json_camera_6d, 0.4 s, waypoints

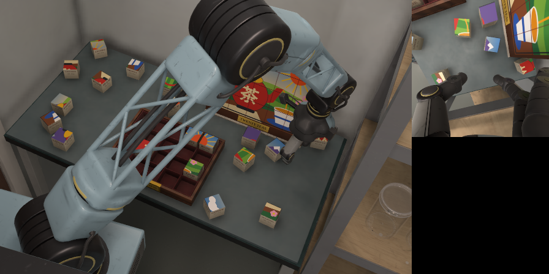R 247 32 1368, -12 55 83, 69 -55 47, 58, tips 0 -41 176, 30 122 160, 0 39 179, -30 122 159. Base. Camera 1242, 6 -60 -79
{"arm": {"position": [0.247, 0.032, 1.368], "rotation": [-0.714, -0.627, 0.310, 0.689, -0.551, 0.471], "gripper": 0.058, "thumb": [0.000, -0.041, 0.176], "index": [0.030, 0.122, 0.160], "middle": [0.000, 0.039, 0.179], "ring": [-0.030, 0.122, 0.159]}, "base": [0.000, 0.000, 0.000]}

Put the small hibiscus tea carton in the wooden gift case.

{"arm": {"position": [0.308, 0.016, 1.404], "rotation": [-0.827, -0.480, 0.291, 0.557, -0.638, 0.531], "gripper": 0.058, "thumb": [0.000, -0.042, 0.176], "index": [0.030, 0.126, 0.155], "middle": [0.000, 0.039, 0.179], "ring": [-0.030, 0.125, 0.156]}, "base": [0.000, 0.000, 0.000]}
